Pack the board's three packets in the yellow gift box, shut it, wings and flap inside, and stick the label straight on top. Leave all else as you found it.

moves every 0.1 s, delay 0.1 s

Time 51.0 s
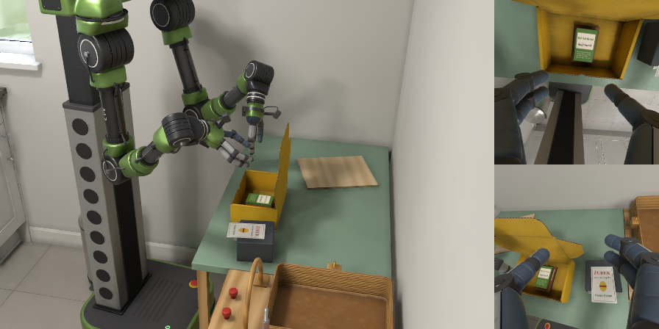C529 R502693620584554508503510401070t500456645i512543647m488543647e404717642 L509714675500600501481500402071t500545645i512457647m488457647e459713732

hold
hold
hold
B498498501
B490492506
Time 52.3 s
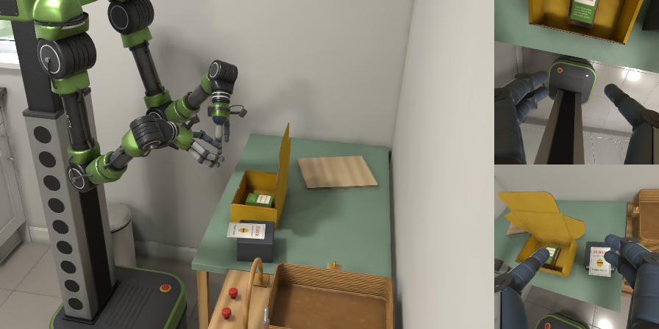C529 R477692618583554517514510402070t500456645i512543647m488543647e378717630 L477713673500600501492501400071t500545645i512457647m488457647e422712725

hold
hold
hold
hold
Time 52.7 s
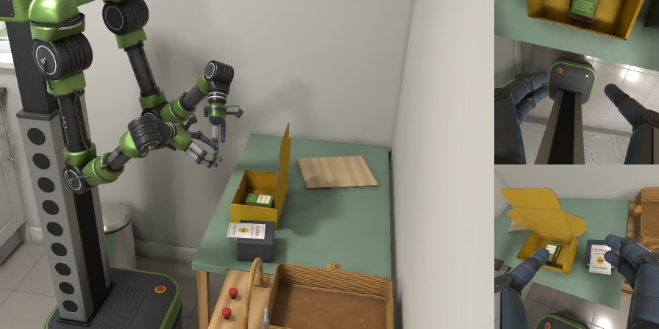C529 R479693619582555517514510402070t500456645i512543647m488543647e378717629 L479714675499600500492500400071t500545645i512457647m488457647e422712725

hold
hold
hold
hold
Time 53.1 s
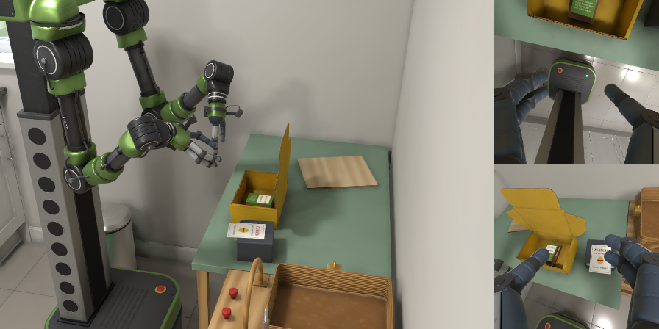C529 R478692619582554517514510402070t500456645i512543647m488543647e378717629 L478714674500600501492501400071t500545645i512457647m488457647e422713725

hold
hold
hold
hold
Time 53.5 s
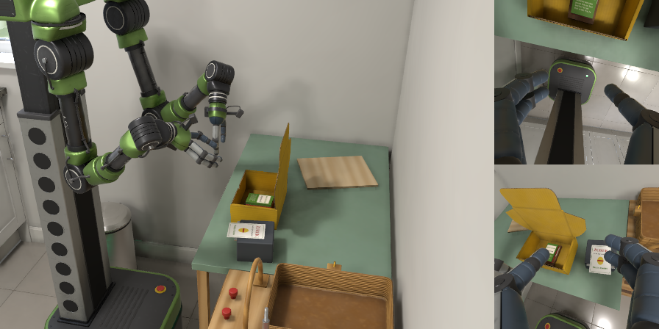C529 R478692619582554517514510402070t500456645i512543647m488543647e378717629 L478714674500600500492500400071t500545645i512457647m488457647e422713725

hold
R503500504497499499500 L504504504499501498500t500499500i500501500m500501500
R507500507494497498500t500501500 L510510509498501497500t500497500i500503500m500503500
R512501512491495497500t500504500i500497500m500497500 L517518515496502495500t500496500
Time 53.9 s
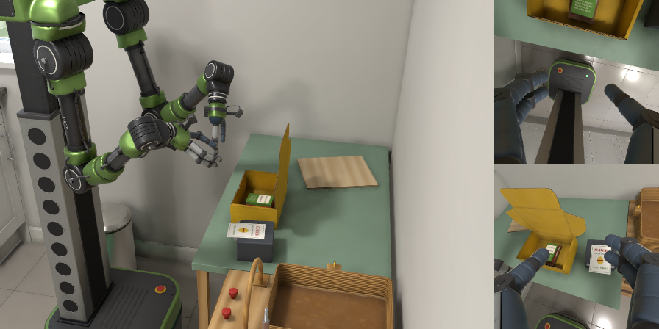C529 R478692619582554517515509401070t500456645i512543647m488543647e378717629 L479714674501600500492500400071t500544645i512457647m488457647e421713726

R515501516488493497500t500502500 L522524519495503493500i500503500m500503500
R519502520485491496500t500506500i500496500m500496500 L528530524493504491500t500497500
R523502523482490495500t500501500i500498500m500498500 L532534527492505489500t500493500i500505500m500505500
R525503524480489495500t500504500i500497500m500497500 L536538530491505487500t500495500i500505500m500505500
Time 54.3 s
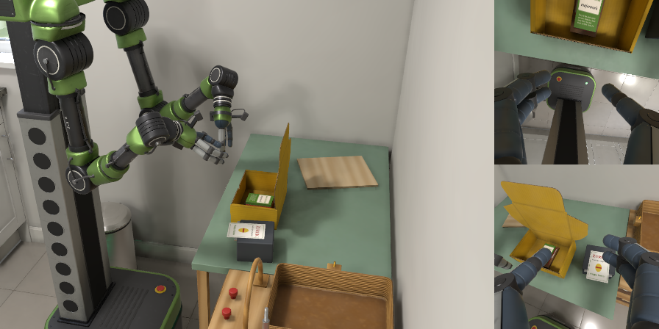C529 R484693624583553516522495403062t500460646i512540647m488540647e382716628 L487722680508599494488495401064t500540645i512460647m488460647e417714731

R526503525479489495500t500501500i500499500m500499500 L537540531490505486500t500495500i500505500m500505500
R526503525479489495500t500499500i500499500m500499500 L538540531490506486500t500496500i500505500m500505500
R526503525479488494500t500501500 L536539530490506486500t500495500i500505500m500505500
R525502524479488494500t500501500i500498500m500498500 L533535528491505487500t500495500i500505500m500505500
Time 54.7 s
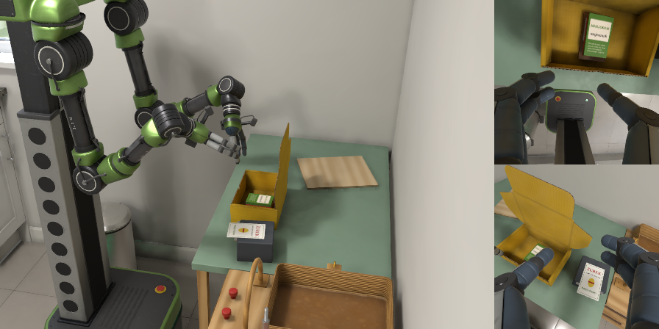C529 R492694632585551514533471410060t500461646i512539647m488539647e388716627 L499735690522596483480487403051t500534645i512466647m488466647e412716736

R524503523479488494500t500501500i500499500m500499500 L528531524492504488500t500496500i500505500m500505500
R524502523479489494500t500505499i500496499m500496499 L523524520494503490500i500502500m500502500
R523503522479489495500t500502500i500497500m500497500 L517518515495503492500t500493499i500506499m500505499
R523502522480489495500t500505499i500496499m500496499 L510511509t500498500i500502500m500502500
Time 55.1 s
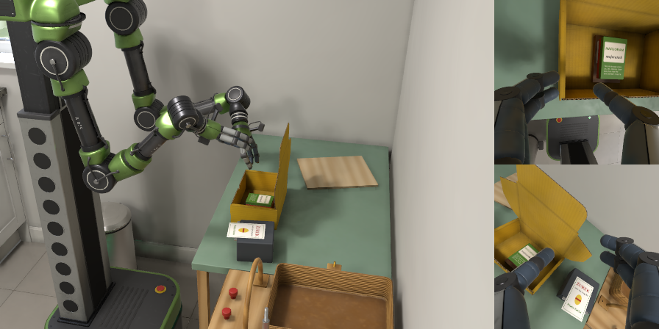C529 R501695640586548514541449424055t500464645i512536646m488536646e395715628 L508745698532591473474482405042t500530645i512471647m488470647e411716738

R522502521480488495500t500500501i500498500m500498500 Lt500501500i500501500
R522502521479488494500
R522502521479488494500t500500501
R521503521479489494500t500501500i500499500m500499500
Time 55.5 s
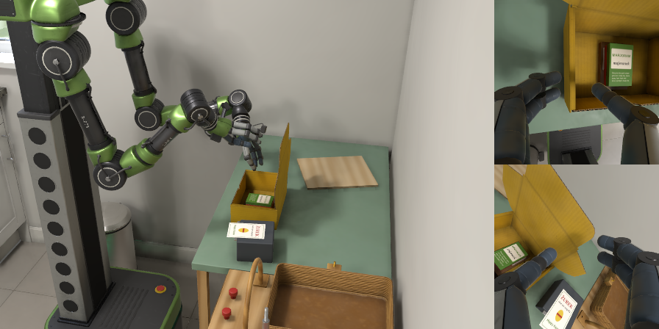C529 R508696647588546514546431444052t500465646i512534646m488534646e401713631 L511747699535589471472481406040t500529645i512473647m488472647e411716738

R521502520479489494500i500500501m500500501
R521502520479489495500t500504499i500497500m500497500
R521502519480489495500t500502500i500498500m500498500
R518502518482490495500t500505499i500496499m500496499
